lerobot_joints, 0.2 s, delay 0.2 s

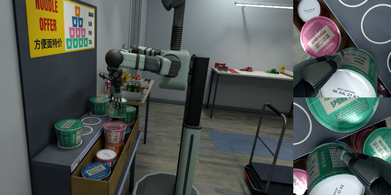R joints 96 20 77 93 65 -27 64, 419 15 355, -33 80 -50, -5 -54 -84, 30, tips 57 75 73, 28 111 90, 5 123 91, -17 111 92. L joints 100 35 77 121 62 -3 103, 403 38 357, 18 -79 -58, 22 -55 81, 26, tips 51 -78 71, 27 -111 90, 5 -124 92, -18 -112 92. Torso joints 790. Base. Camera 57 1338 773, 11 -95 -29, -99 -13 7
{"right_j1.pos": 96.4, "right_j2.pos": 20.3, "right_j3.pos": 77.0, "right_j4.pos": 92.7, "right_j5.pos": 65.2, "right_j6.pos": -27.1, "right_j7.pos": 63.6, "right_grip.pos": 37, "right_thumb_x.pos": 56.5, "right_thumb_y.pos": 74.9, "right_thumb_z.pos": 72.8, "right_index_x.pos": 27.9, "right_index_y.pos": 111.3, "right_index_z.pos": 90.3, "right_middle_x.pos": 5.1, "right_middle_y.pos": 123.4, "right_middle_z.pos": 91.3, "right_ring_x.pos": -17.3, "right_ring_y.pos": 111.2, "right_ring_z.pos": 91.6, "left_j1.pos": 99.5, "left_j2.pos": 34.8, "left_j3.pos": 76.8, "left_j4.pos": 121.3, "left_j5.pos": 61.6, "left_j6.pos": -3.2, "left_j7.pos": 103.2, "left_grip.pos": 33, "left_thumb_x.pos": 50.6, "left_thumb_y.pos": -78.5, "left_thumb_z.pos": 70.6, "left_index_x.pos": 27.3, "left_index_y.pos": -111.0, "left_index_z.pos": 90.4, "left_middle_x.pos": 4.9, "left_middle_y.pos": -123.6, "left_middle_z.pos": 91.9, "left_ring_x.pos": -17.9, "left_ring_y.pos": -111.5, "left_ring_z.pos": 91.6, "t1.pos": 790.5, "forward.pos": 0.0, "left.pos": 0.0, "turn_left.pos": 0.0}

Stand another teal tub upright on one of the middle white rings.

{"right_j1.pos": 102.9, "right_j2.pos": 21.5, "right_j3.pos": 83.1, "right_j4.pos": 102.1, "right_j5.pos": 62.6, "right_j6.pos": -14.2, "right_j7.pos": 73.7, "right_grip.pos": 33, "right_thumb_x.pos": 57.2, "right_thumb_y.pos": 74.1, "right_thumb_z.pos": 72.7, "right_index_x.pos": 26.6, "right_index_y.pos": 106.8, "right_index_z.pos": 93.7, "right_middle_x.pos": 5.5, "right_middle_y.pos": 121.0, "right_middle_z.pos": 94.0, "right_ring_x.pos": -16.8, "right_ring_y.pos": 108.1, "right_ring_z.pos": 94.1, "left_j1.pos": 107.7, "left_j2.pos": 40.9, "left_j3.pos": 79.7, "left_j4.pos": 128.3, "left_j5.pos": 65.1, "left_j6.pos": 3.9, "left_j7.pos": 97.3, "left_grip.pos": 29, "left_thumb_x.pos": 50.4, "left_thumb_y.pos": -78.6, "left_thumb_z.pos": 70.5, "left_index_x.pos": 26.4, "left_index_y.pos": -106.5, "left_index_z.pos": 93.9, "left_middle_x.pos": 4.7, "left_middle_y.pos": -125.2, "left_middle_z.pos": 89.2, "left_ring_x.pos": -16.0, "left_ring_y.pos": -107.6, "left_ring_z.pos": 94.5, "t1.pos": 790.3, "forward.pos": 0.0, "left.pos": 0.1, "turn_left.pos": 0.0}
